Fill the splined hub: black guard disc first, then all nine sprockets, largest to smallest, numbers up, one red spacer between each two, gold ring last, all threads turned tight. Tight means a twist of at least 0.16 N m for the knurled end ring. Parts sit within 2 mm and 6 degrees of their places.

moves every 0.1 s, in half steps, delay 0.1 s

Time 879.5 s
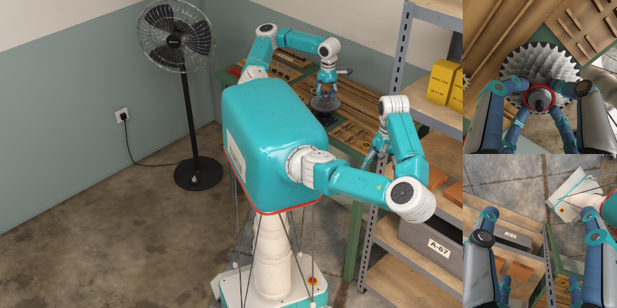C541 R600756524500600500470500595126t500427623i572500623m500572623r428500623e595723455 L581790677500600500564500423043t500528623i528500623m500471623r472500623e524742721

hold
Lt500501500m500496500
hold
hold
hold
L498480500t500503500i503500500r498500500
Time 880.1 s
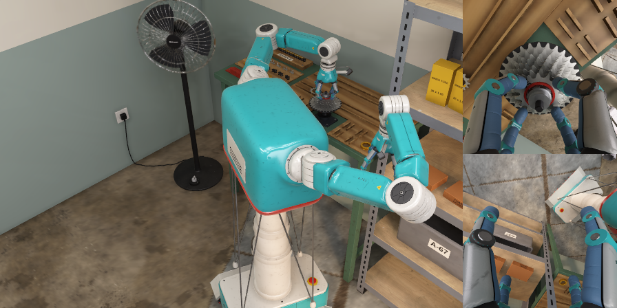C541 R600756524500600500470500595126t500427623i572500623m500572623r428500623e595723455 L581790677500600500564500423052t500531623i532500623m500466623r469500623e524742721

L498462506t500504500i505500500m500499500r495500500
L497460538i503500500r496500500
L493468573
L492482597
L493492605
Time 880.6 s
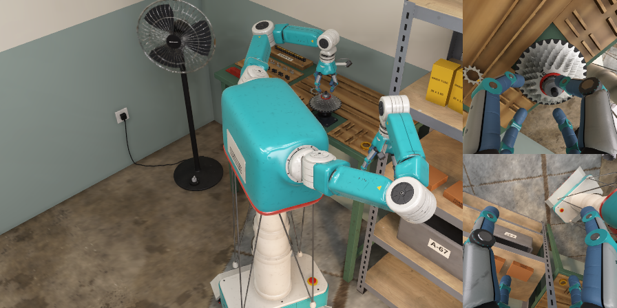C541 R600756524500600500469500595126t500427623i572500623m500572623r428500623e595723455 L581783684500600500564500423056t500535623i535500623m500465623r465500623e519739722

L493498609
L493502609
L493516605
L493532599
L494556585
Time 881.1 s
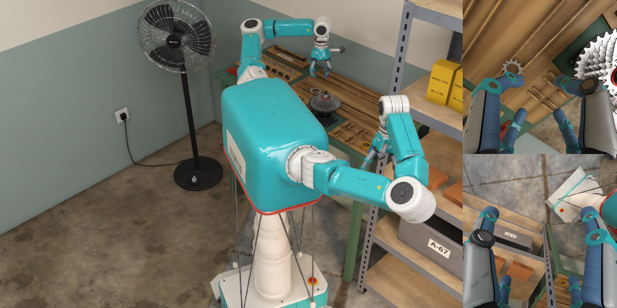C541 R600756524500600500470500595126t500427623i572500623m500572623r428500623e595723455 L580785716500600499564499423057t500535623i535500623m500465623r464500623e507737723

L495574569
L497588544
L498588524
L499572508502500500500
L498548502
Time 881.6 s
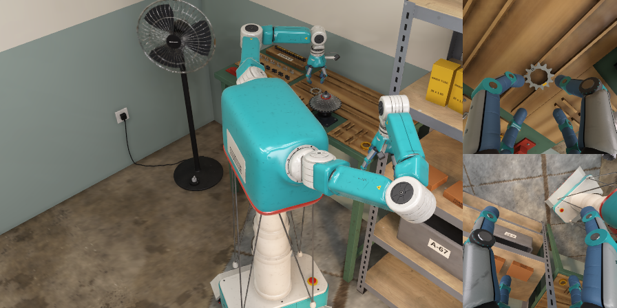C541 R600756524500600500470500595126t500427623i572500623m500572623r428500623e595723455 L579804729500600499564500423057t500535623i535500623m500465623r464500623e507743723

L500522498
L500506498
hold
hold
L502510500500498500500
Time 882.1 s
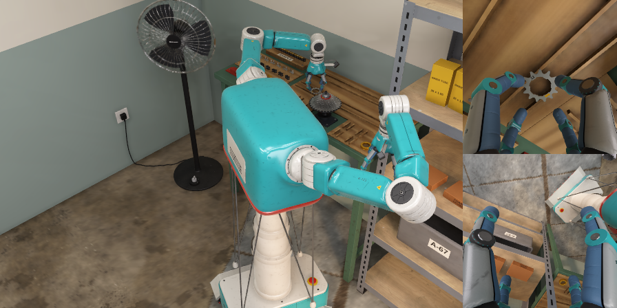C541 R600756524500600500470500595126t500427623i572500623m500572623r428500623e595723455 L579811729500600500564500423057t500535623i535500623m500465623r464500623e507746724

L506522500500496500500
L504526498500496500500
L502522498e506502502
Le506496500
L498500500
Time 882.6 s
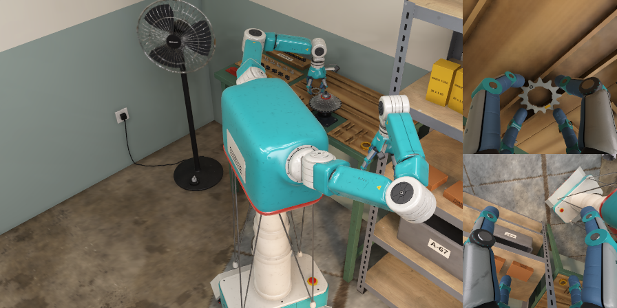C541 R600756524500600500470500595126t500427623i572500623m500572623r428500623e595723455 L580817729500600500566500424057t500535623i535500623m500465623r464500623e509748724

L498498500
Lt500492500i492500500m500508500r508500500
Lt500488500i488500500m500512500r512500500
Lt500489500i488500500m500512500r512500500
L498500500t500497498i497500498m500505498r504500498
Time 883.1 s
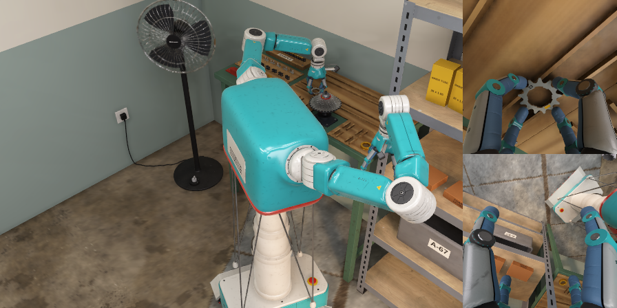C541 R600756524500600500469500595126t500427623i572500623m500572623r428500623e595723455 L580816729500600500566500424048t500530624i530500624m500468624r468500624e509748724

Lt500492497i490500496m500512496r511500496
Lt500493497i488500496m500513495r512500496
Lt500492498i487500496m500514496r514500496
Lt500491497i485500495m500516495r515500495
L498506500t500490497i484500495m500517495r516500495
Lt500489496i483500494m500518494r518500494
Li481500493m500520492r519500493
Lt500487495i480500492m500521492r520500492
Li479500492m500522491r522500492
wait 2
L498490498
L498470498
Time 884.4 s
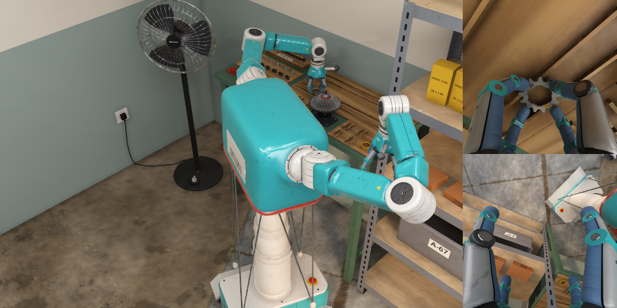C541 R600756524500600500470500595126t500427623i572500623m500572623r428500623e595723455 L580816729500600500566500425042t500526623i528500623m500471623r471500623e509747724

L500440500
L500418498500498500500
L500402496500496500500
L499398490500494500500
L500406468500494500500
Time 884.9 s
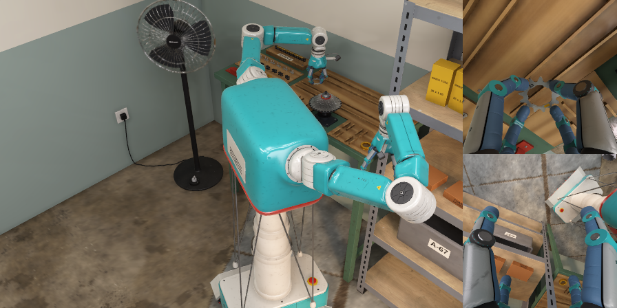C541 R600756524500600500470500595126t500427623i572500623m500572623r428500623e595723455 L580798728500600500567500426042t500526623i528500623m500471623r471500623e507740723

L500420442500494500500
L503442418500492500500
L504464404500492500500
L503484398498492500500
L503492398498490500500
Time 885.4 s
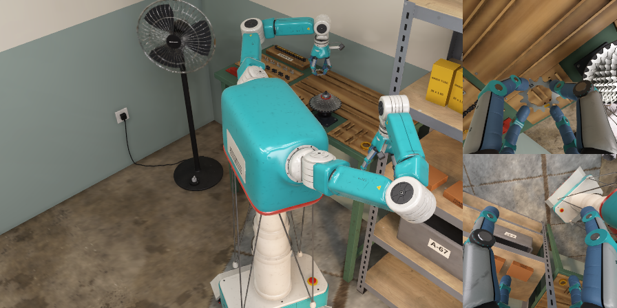C541 R600756524500600500470500595126t500427623i572500623m500572623r428500623e595723455 L581782709500600501572500430042t500526623i528500623m500471623r471500623e510736722

L503496400498490500500
L504498406500492500500
L501498424500492500500
L500498440
L501498456498494500500
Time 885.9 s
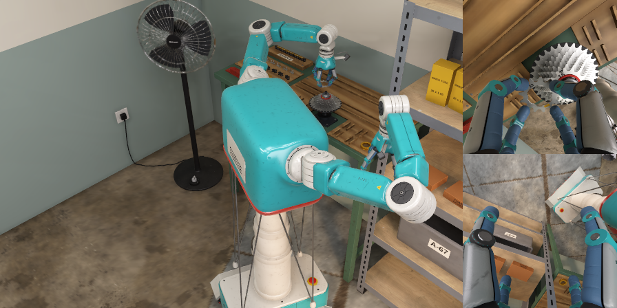C541 R600756524500600500469500595126t500427623i572500623m500572623r428500623e595723455 L581782686500600501577500436042t500526623i528500623m500471623r471500623e520739722

L502500466
L500502472
L498506476
L499512484
L499516492
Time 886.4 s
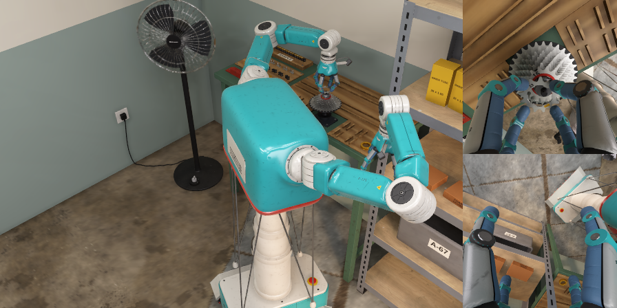C541 R600756524500600500469500595126t500427623i572500623m500572623r428500623e595723455 L581783677500600500578500438042t500526623i528500623m500471623r471500623e524740721

L498510496
hold
L498498500
hold
hold
hold
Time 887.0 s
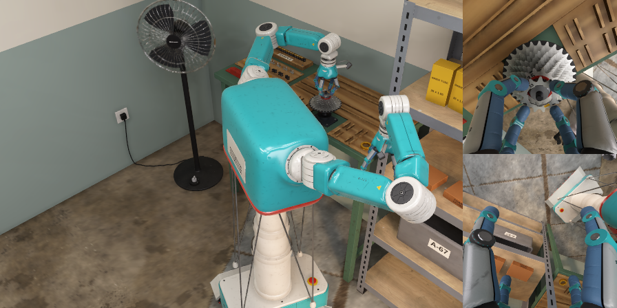C541 R600756524500600500470500595126t500427623i572500623m500572623r428500623e595723455 L581785677500600500578500438042t500526623i528500623m500471623r471500623e524741721

L500500500500498500500
L500504500
L500508500500498500500
L500510500
L500510500
L498508500
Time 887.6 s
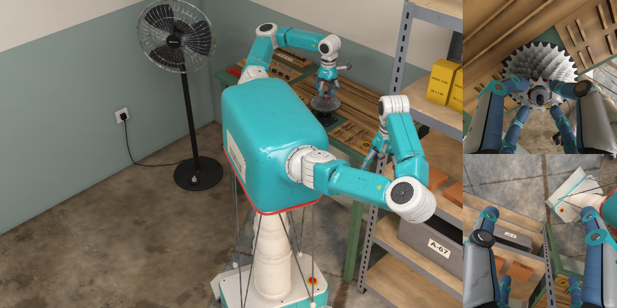C541 R600756524500600500470500595126t500427623i572500623m500572623r428500623e595723455 L582787677500600500579500439042t500526623i528500623m500471623r471500623e524742721

L498508498
L498506500
L500502500
hold
hold
hold
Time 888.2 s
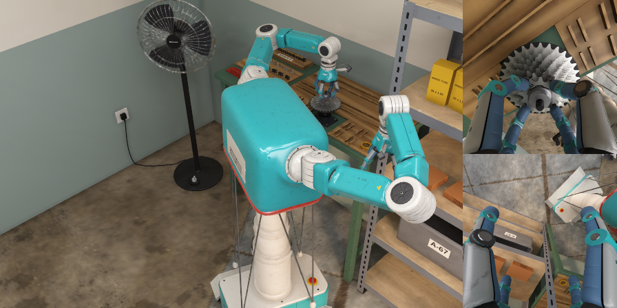C541 R600756524500600500470500595126t500427623i572500623m500572623r428500623e595723455 L582789677500600500579500439042t500526623i528500623m500471624r471500623e524743721

Lt500486494i478500491m500523491r522500491
Lt500489496i482500493m500519493r518500493
Lt500499498i493500497m500508497r507500497
Lt500507500i504500499m500497499r497500499
Lt500510500i507500500m500494500r494500500
Lt500510501i509500500m500493500r493500500
Li506500501m500493501
Lt500502500m500497500r497500500
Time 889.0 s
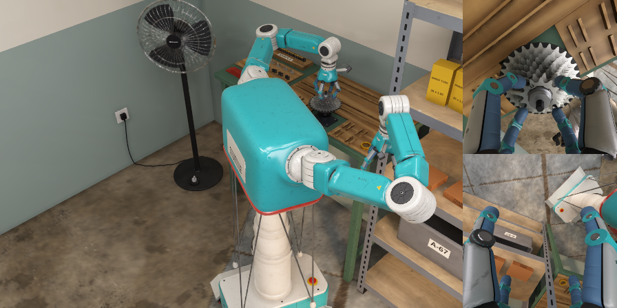C541 R600756524500600500470500595126t500427623i572500623m500572623r428500623e595723455 L582789677500600500579500439057t500536623i535500623m500465623r465500623e524743721

Lt500499500i499500500m500501500r501500500
L498484498t500497499i495500499m500506499r505500499e500484498
L500466498t500499500i499500500m500501500r501500500e502480498
L515460477500496500500t500497499i495500499m500505499r505500499
L533466448500494500500t500500501i501500501m500499501r499500501
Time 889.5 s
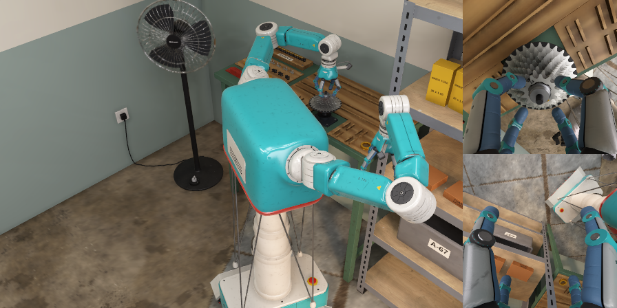C541 R600756524500600500469500595126t500427623i572500623m500572623r428500623e595723455 L583784675500600500580500440054t500534623i533500623m500467623r467500623e527740720

L547480425500490500500m500499500
L555490416500488500500
L554496412500486500500i501500500r499500500
L554500410500484498500
L556502410500482498500
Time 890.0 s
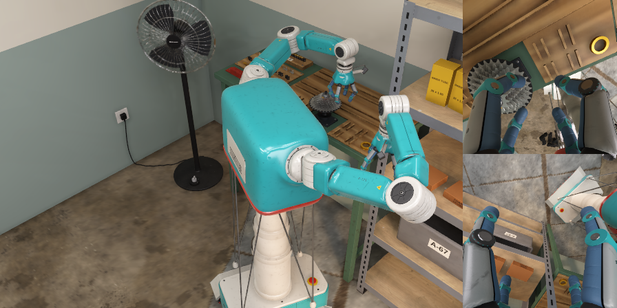C541 R600756524500600500470500595126t500427623i572500623m500572623r428500623e595723455 L597782653500600500586500449055t500534623i534500623m500466623r466500623e552742708

L556506412500482500500
L553518416500482500500
L551532418500482498500
L545550427500484498500
L538568439500486500500
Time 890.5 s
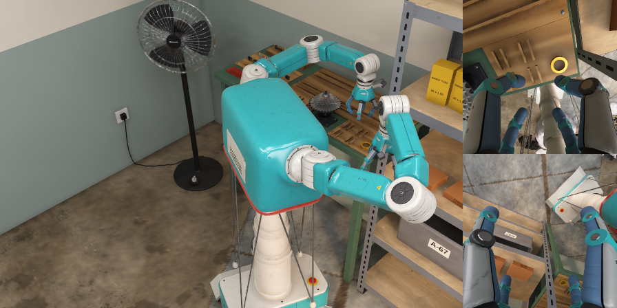C541 R600756524500600500470500595126t500427623i572500623m500572623r428500623e595723455 L610788633500600500593500463055t500534623i534500623m500466623r466500623e567745694

L525580458500488500500
L515586477500488498500
L505572490500492498500
L500552496
L498528498
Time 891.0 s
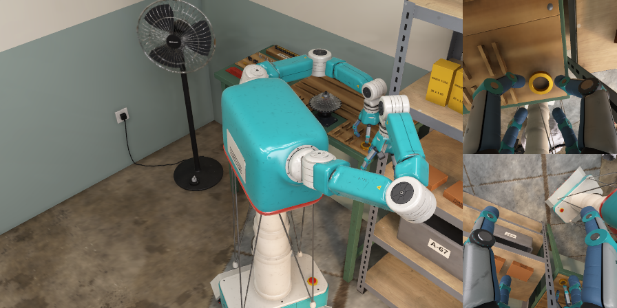C541 R600756524500600500469500595126t500427623i572500623m500572623r428500623e595723455 L615809625500600500596501472055t500534623i534500623m500466623r466500623e573757684

hold
hold
hold
L498508500
L498518500
L498526498
